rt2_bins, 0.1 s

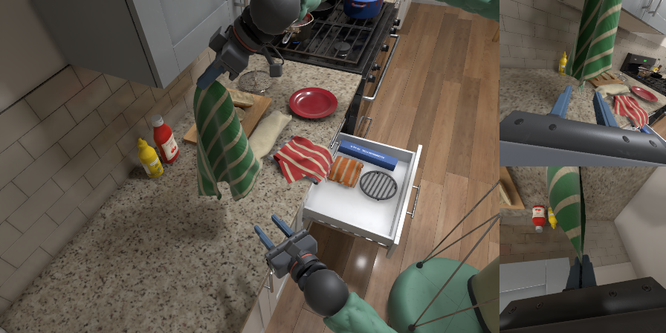R 968 -43 970, 73 4 -68, -3 100 3, 2. L 840 127 670, 60 -79 -14, -79 -61 0, 40. Base. Camera 796 518 1366, 11 -64 -76, -99 -7 -8

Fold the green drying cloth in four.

0 128 128 128 134 133 120 255 128 128 128 128 128 128 161 128 128 128
